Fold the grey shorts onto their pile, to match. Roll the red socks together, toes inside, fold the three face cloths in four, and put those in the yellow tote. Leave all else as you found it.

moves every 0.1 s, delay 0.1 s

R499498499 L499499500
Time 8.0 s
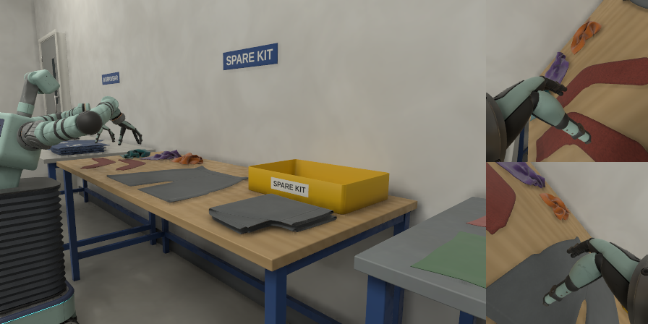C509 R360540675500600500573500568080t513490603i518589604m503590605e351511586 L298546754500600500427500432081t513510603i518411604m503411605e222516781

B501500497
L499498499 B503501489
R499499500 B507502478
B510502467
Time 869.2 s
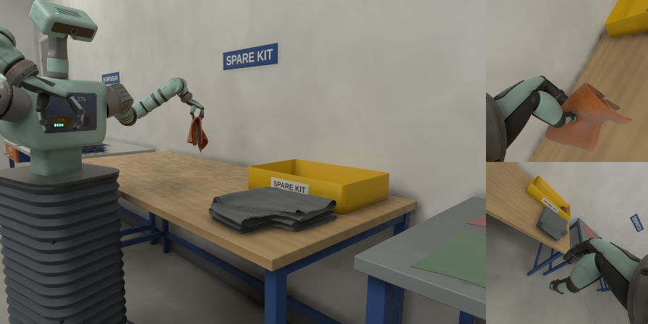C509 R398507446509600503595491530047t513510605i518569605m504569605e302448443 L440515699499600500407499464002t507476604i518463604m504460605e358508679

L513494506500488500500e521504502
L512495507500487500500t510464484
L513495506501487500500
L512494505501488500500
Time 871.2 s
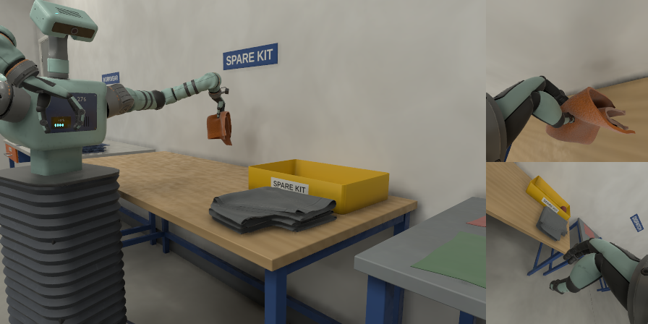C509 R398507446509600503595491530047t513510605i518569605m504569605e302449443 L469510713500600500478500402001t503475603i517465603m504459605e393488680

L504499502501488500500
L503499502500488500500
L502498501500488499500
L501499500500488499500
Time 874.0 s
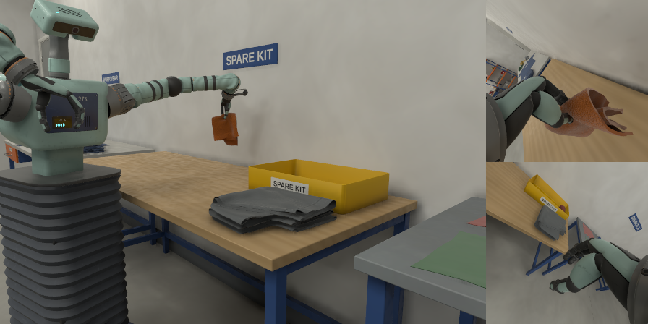C509 R400506443509600502595491529047t513510605i518569605m504569605e304449441 L477512710500600500547500412000t500474603i517466602m504459606e416473666

B543493490
B550492488
B556491486
B561490485
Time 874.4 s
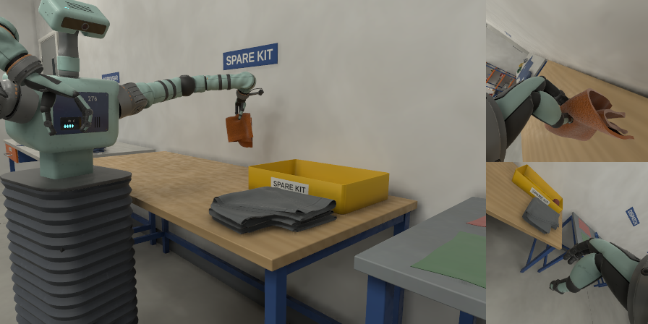C509 R412507426509600502596491526047t513510605i518569605m504569605e314449429 L497511691500600500544500410000t500474603i517466602m504459606e433473651

B564489484
B566489484
B568489484
B568489484
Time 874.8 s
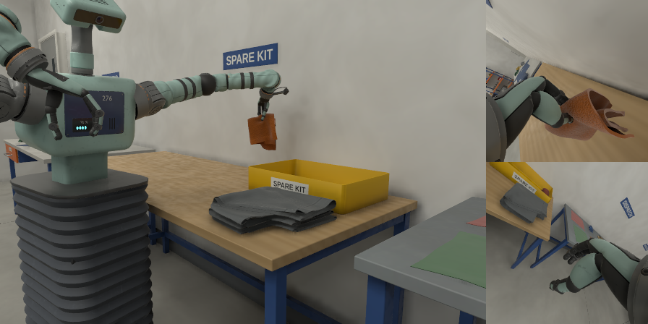C509 R427507403509600502597491521047t513510605i518569605m504569605e329449411 L525511664500600500540500408000t500475603i517466602m504459606e458473627

B566489484
B562489484
B559490485
B554491487
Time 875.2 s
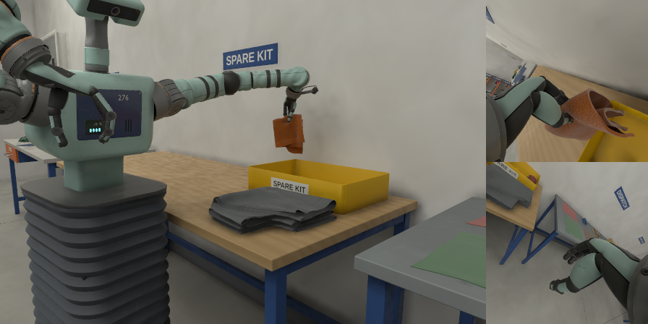C509 R440507379509600501598491517047t513510605i518569605m504569605e343449392 L552512634500600500535500406000t500475603i517466602m504459606e483474601

B547492489
B540494490
B532495492
B523496494
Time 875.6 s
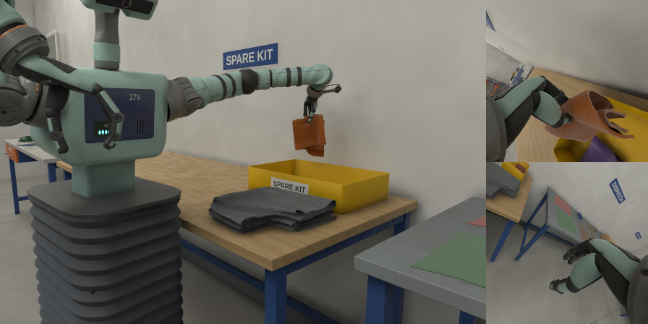C509 R449507362509600501599491513047t513510605i518569605m504569605e353449377 L569511614500600500532501405000t501475603i517466602m504459606e500474582

B514498497
hold
hold
hold
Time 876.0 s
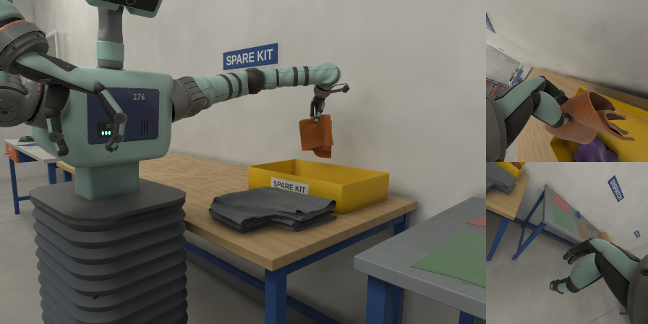C509 R451507358509600501599491513047t513510605i518569605m504569605e356449373 L573511609500600500531500405000t501475603i517466602m504459606e506474575

hold
hold
hold
hold
